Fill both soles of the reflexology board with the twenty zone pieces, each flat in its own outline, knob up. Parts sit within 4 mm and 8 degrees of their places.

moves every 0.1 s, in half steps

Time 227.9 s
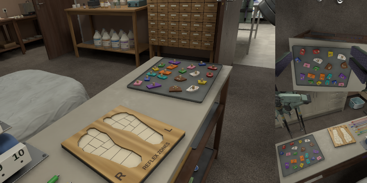C528 R618549489500600500453500412120e602523408

hold
B503502500
B509507500
B519515500
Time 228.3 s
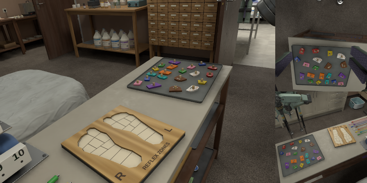C528 R615548489500600500453500412120e600523408

B528522500
B536529500
B542534500
B547537500
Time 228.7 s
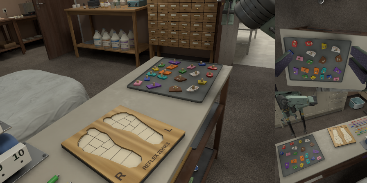C528 R595548485500600500453500412120e582523404

B550539501
B550540501
B549539500
B546536500
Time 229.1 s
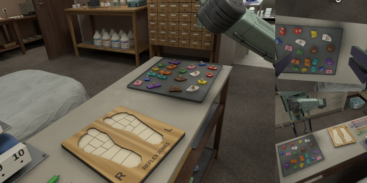C528 R568549480500600500453500412120e555523399

B542533500
B536529500
B528522500
B519515500
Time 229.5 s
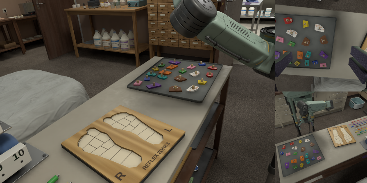C528 R550549477500600500453500412120e535523396

B510508500
hold
hold
hold
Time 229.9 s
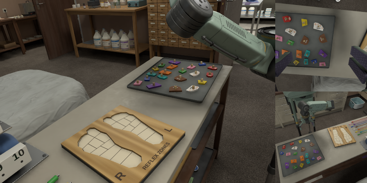C528 R548548476500600500453500412120e532523395

hold
hold
R501504503500500500460
R501510506500500500460
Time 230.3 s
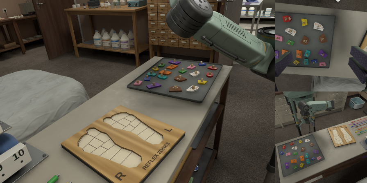C528 R548549477500600500453500412117e532523395

R503526514500500500460
R503544524500500500460
R503566538500500500460
R505582547500500500460
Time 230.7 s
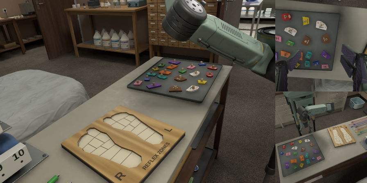C528 R548560483500600500453500412085e529526399

R506590552500500500460
R506592552500500500460
R504592554502500501460e486526541
R506594555503500499462
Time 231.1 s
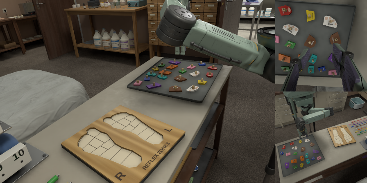C528 R549580494500600499453499412048e525533408

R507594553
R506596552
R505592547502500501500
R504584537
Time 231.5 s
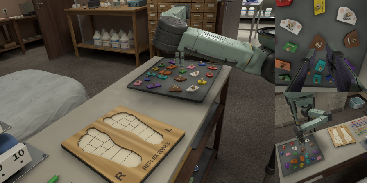C528 R550600505500600499453500412024e522541418

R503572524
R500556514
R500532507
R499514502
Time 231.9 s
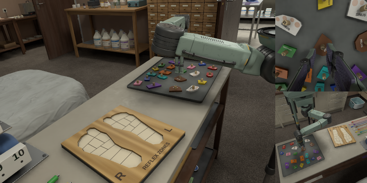C528 R551610507500600500453500412024e521546422

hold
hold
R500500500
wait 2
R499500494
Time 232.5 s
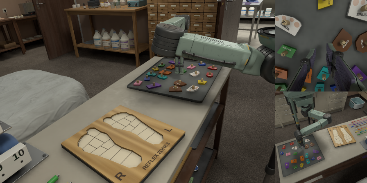C528 R551610507500600500453500412024e521547422

R497500486
R494500469
R490500454
R486500447
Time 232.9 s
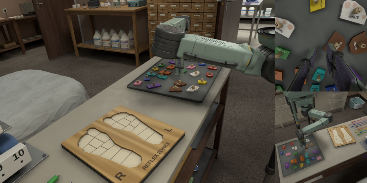C528 R550611503500600500453500412024e520546415

R487500448
R491500463
R495500479
hold
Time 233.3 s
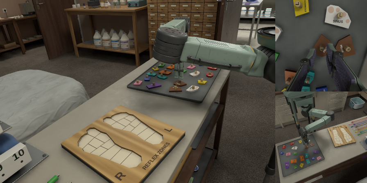C528 R547610493500600501453501412024e520547406

R501500498
hold
hold
R500504500
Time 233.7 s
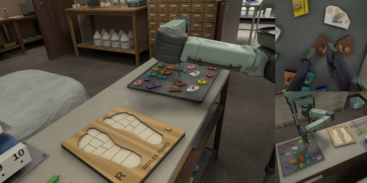C528 R548610493500600500453500412024e520547406

R499508502
R499512502
R498518499
R498524499
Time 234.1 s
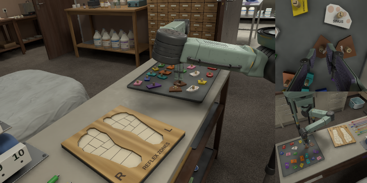C528 R547613493500600500453500412024e520548407

R500526500
R500522500
R500514500500500500476
R500506500
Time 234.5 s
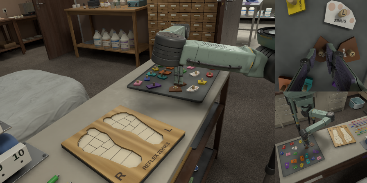C528 R547618493500600500453500412023e520550407

hold
R500502500
hold
hold
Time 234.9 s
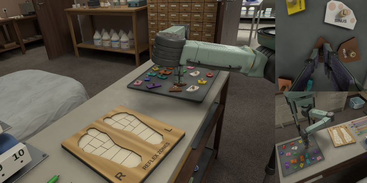C528 R547618493500600500453500412010e520550407

R500500500
R500492500
R499480497
R495456489500494500500
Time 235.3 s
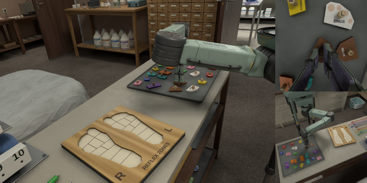C528 R547615492500600500453500412009e520549406

R490438476500488500500
R481444450500476500500
R470462426500462500500
R460484405498452499500
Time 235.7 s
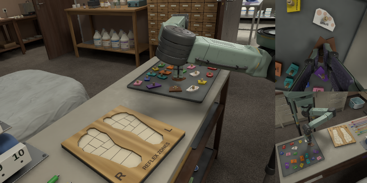C528 R542605480500600501473501404009e523543394

R453494391498444499500
R452500385498442499500e548490376
R454502386498444499500
R452500385497442501500
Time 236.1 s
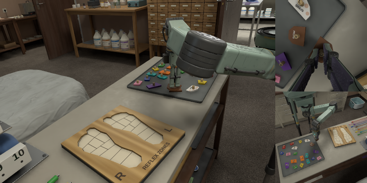C528 R533605456501600501515501401009e533542368

R453500388497442501500
R452500385499442502500
R452500385500442500500
R451500384500442500500
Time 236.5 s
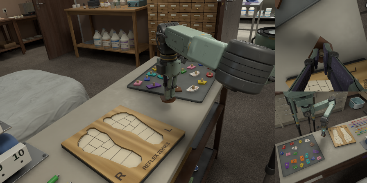C528 R523604431500600501556501417009e550543347

R453500388498442499500
R452500385497442501500
R452500385497442501500
R453502388497444501500
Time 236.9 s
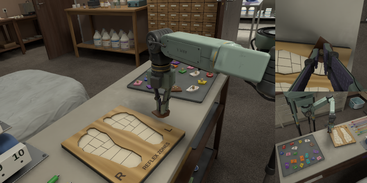C528 R513604406500600500585500448009e566544335

R455506392500446500500
R463510412499456502500e540498481
R471516432497464501500e524496490
R482514459497478501500
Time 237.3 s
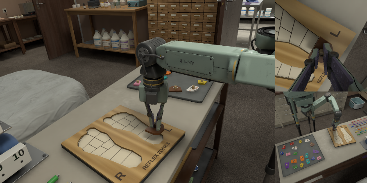C528 R506607389501600500597499477009e574544331

R491510482500490500500
hold
hold
hold
hold
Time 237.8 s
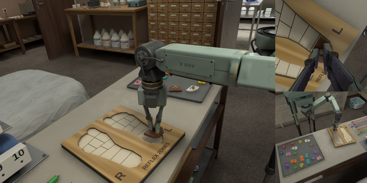C528 R505608387500600500598500479009e575544330

hold
R502500501
hold
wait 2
R500508500500504500500
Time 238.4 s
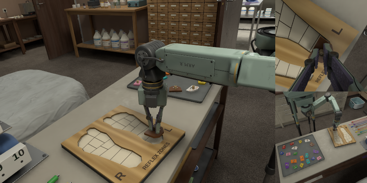C528 R505608387500600500598500479009e575544330

R497516501500508500500
R497522501
R500524500
R502520501499502502500
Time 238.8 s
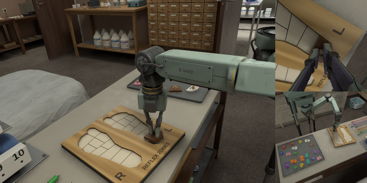C528 R505613388500600500597500476009e574547330

R500516500
R500512500500500500500
R500508500
R500504500
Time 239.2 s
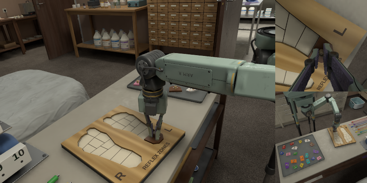C528 R505615387500600500597500475009e574548330

hold
hold
hold
R500500500500500500510
hold
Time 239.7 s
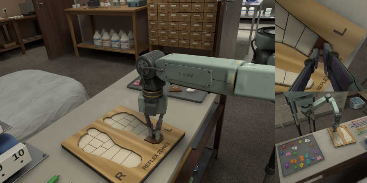C528 R505615387500600500597500475011e574548330

hold
hold
hold
hold
R500494500
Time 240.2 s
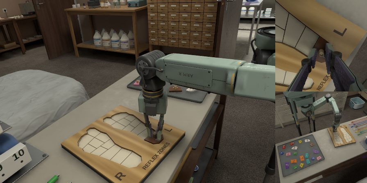C528 R505615388500600500597500475020e574548330

R500486500
R502472508500502500504
R506460523500504500500
R511464548500506500500
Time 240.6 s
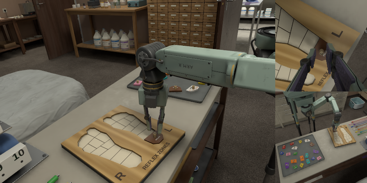C528 R506608391500600500596500473024e574545330

R516478579500510500500
R521492601500512500500
R525500616500514500500
R527500625501516498500
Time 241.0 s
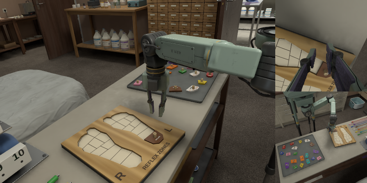C528 R510607413500600499593500464024e563542337

R527500625501516498500
R525500626500516500500
R527502627502516501500
R527500625503516499500
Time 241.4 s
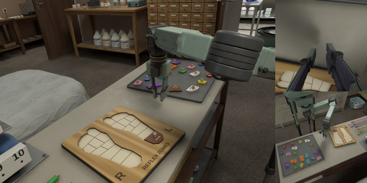C528 R516607440500600499588500453024e545539353

R526500622501516498500e421524591
R527500625500516500500e424528601
R525502623502516501500
R527500625502516501500
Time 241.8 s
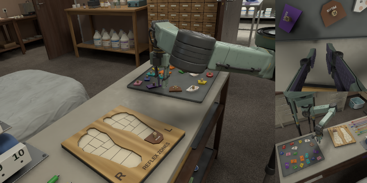C528 R521607467500600499582499443024e530542375

R527498625503516499500
R525500623503516499500
R525500623502516501500
R527500625502516501500
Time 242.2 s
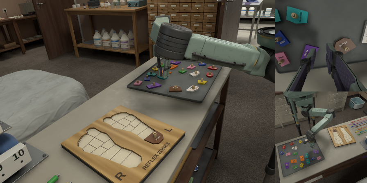C528 R526607494500600499575499434024e522542401

R525500623502516501500
R523502622502516501500
R525506623502516501500
R522514609502514501500
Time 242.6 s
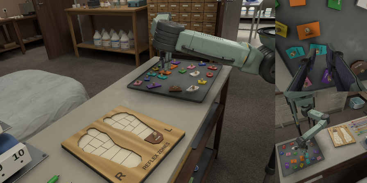C528 R531607518500600499567499426024e523544428

R517526589502512501500
R509526562503508499500
R502518533503506499500
R498510513
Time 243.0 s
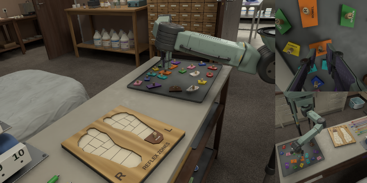C528 R534612532501600499562499422024e526549442

hold
hold
hold
hold
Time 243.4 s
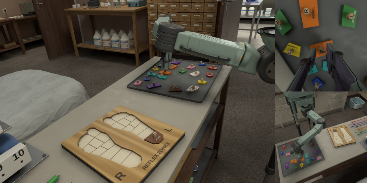C528 R534612533500600500562500421024e526549443

hold
R500506500
R500512500
R500518500
R500522500
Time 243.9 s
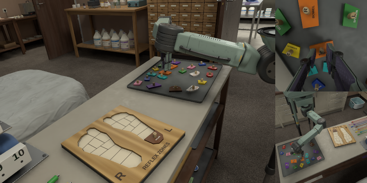C528 R534615533500600500562500421024e525550443

R500518500
R500512500500500500476
hold
hold
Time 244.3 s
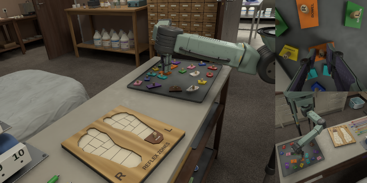C528 R534618533500600500562500421024e525551443

R500500500
hold
hold
hold
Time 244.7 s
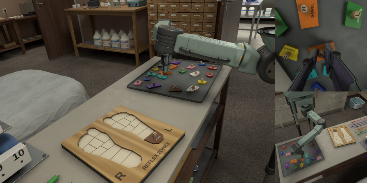C528 R534618533500600500562500421013e525551443

hold
hold
hold
R500498500
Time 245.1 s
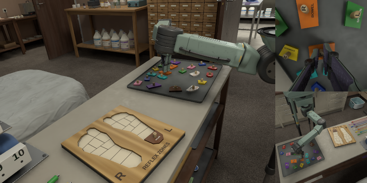C528 R534618533500600500562500421009e525551443

R500490500
R499478497
R496456485500496500500
R491440470500490500500
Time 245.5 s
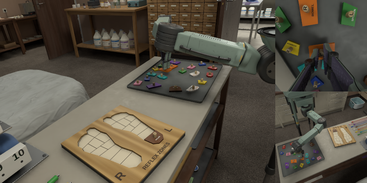C528 R533611531500600500563500423009e525549441

R484448445500484500500
R477464419500476500500
R472484399498470499500
R467494385498466499500
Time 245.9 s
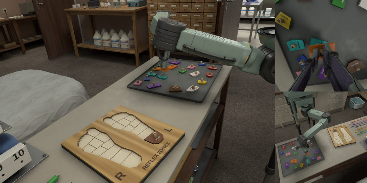C528 R528604512500600501577501436009e523542425

R467500381498464499500
R467502381498464499500
R466502380498464499500
R466500380498464499500
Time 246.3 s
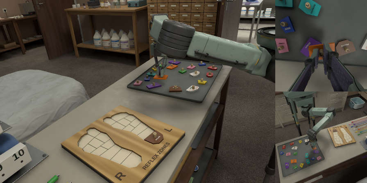C528 R522604487500600501591501458009e523540399

R467500381498466499500
R466500380498464499500e528514388
R466500380498464499500e530530392
R466502380498464499500e540524394
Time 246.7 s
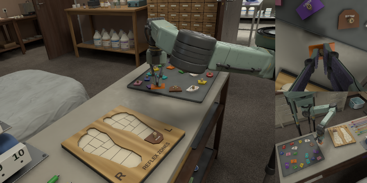C528 R515604461500600501599500483009e530542374

R466502380498464499500
R467500378498464499500
R466500380499466502500
R466500380499464502500
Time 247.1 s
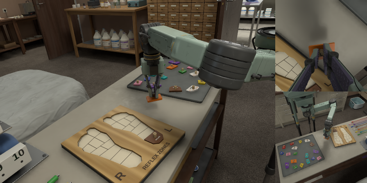C528 R508604435500600500600500510009e543544354

R467500381498464499500
R466500383498466499500
R468502384500466500500
R469504389499466502500
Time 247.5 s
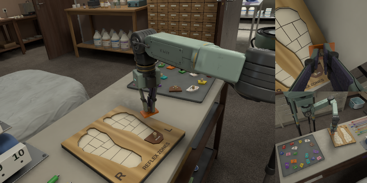C528 R501605409500600501593500536009e557545340

R473510404497472501500
R479516428498480499500
R487516455498488499500
R493510478499494502500
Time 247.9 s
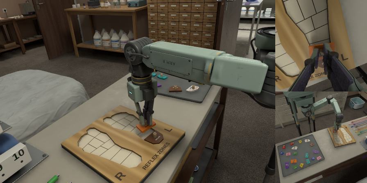C528 R498607395500600500588500548009e564547335

R497502493
hold
R500500500500500500500
hold
R499502502500498500500
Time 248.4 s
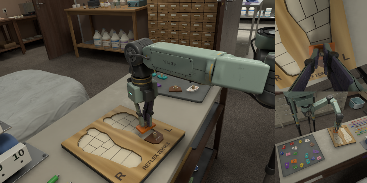C528 R497608395500600500588500548009e565547334

R499504502500492500500
R500508500500484500500
R503512499500484500500
R502516501500488500500
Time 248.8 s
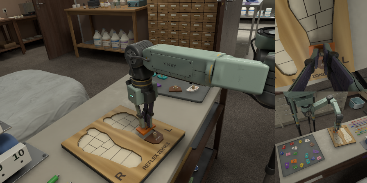C528 R498610395500600500582500557009e565547335

R500518500
R500518500500498500500
R500516500
R500516500
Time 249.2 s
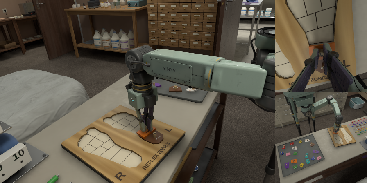C528 R497613395500600500581500558009e564549334

R500512500
R500508500
R500504500
hold
hold
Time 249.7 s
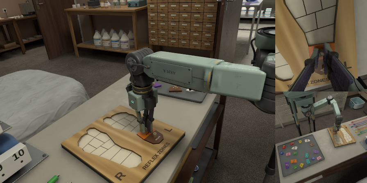C528 R497615395500600500581500558009e564549334

R500500500500500500510
hold
hold
hold
